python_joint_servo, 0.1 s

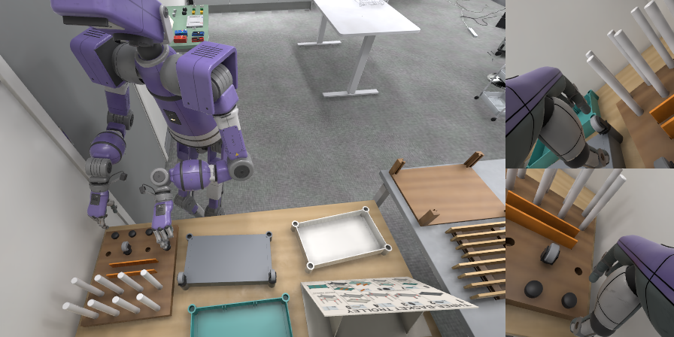R joints 12 24 -23 113 8 -62 15, 392 -143 102, 1 -5 -100, 96 27 -1, 36, tips 15 12 124, 15 82 125, 6 44 74, -10 40 66. L joints 20 22 -54 111 -44 -93 79, 382 131 134, 27 28 -92, -83 -42 -37, 36, tips 15 -12 124, 15 -82 126, 6 -44 74, -10 -40 66. Torso joints 497. Base. Camera 600 564 989, -58 -25 -77, -39 92 0
right.servo_j([0.201, 0.421, -0.403, 1.968, 0.142, -1.089, 0.267])
right.gripper.move(0.036)
right.move_thumb(0.015, 0.012, 0.124)
right.move_index(0.015, 0.082, 0.125)
right.move_middle(0.006, 0.044, 0.074)
right.move_ring(-0.010, 0.040, 0.066)
left.servo_j([0.350, 0.377, -0.950, 1.931, -0.772, -1.619, 1.372])
left.gripper.move(0.036)
left.move_thumb(0.015, -0.012, 0.124)
left.move_index(0.015, -0.082, 0.126)
left.move_middle(0.006, -0.044, 0.074)
left.move_ring(-0.010, -0.040, 0.066)
torso.move(0.497)
base.move(0.000, 0.000, 0.000)

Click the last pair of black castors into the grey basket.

right.servo_j([0.331, 0.364, -0.491, 1.831, 0.211, -1.052, 0.179])
right.gripper.move(0.037)
right.move_ring(-0.010, 0.040, 0.065)
left.servo_j([0.347, 0.286, -0.982, 1.800, -0.834, -1.613, 1.438])
left.gripper.move(0.037)
left.move_thumb(0.015, -0.011, 0.125)
left.move_ring(-0.010, -0.040, 0.065)
